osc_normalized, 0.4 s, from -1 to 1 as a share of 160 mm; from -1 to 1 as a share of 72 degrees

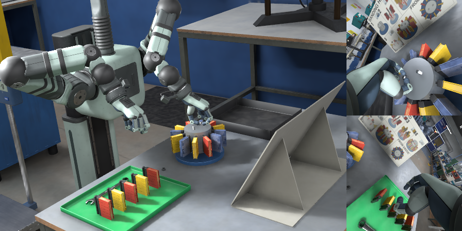R 428 -275 181, 2 1 -100, 100 -3 2, 13, tips 14 21 90, 14 58 91, 5 36 62, -8 34 55. L 457 4 103, 0 1 -100, -92 -40 -1, 2, tips 14 -30 90, 15 -52 91, 5 -38 52, -8 -35 48. Base. Camera 1416 -1277 784, -60 71 -37, 79 61 -9

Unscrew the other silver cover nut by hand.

[0.001, 0.002, 0.000, 0.000, 0.000, 0.000, 0.66, 0.000, 0.000, 0.000, 0.000, 0.000, 0.000, 0.000, 0.000, 0.000, 0.000, 0.000, 0.000, -0.006, 0.000, -0.002, 0.003, -0.001, 0.153, 1.00, 0.000, 0.000, 0.000, 0.000, 0.000, 0.000, 0.000, 0.000, 0.000, 0.000, -0.006, -0.006, 0.000, 0.000, 0.000]
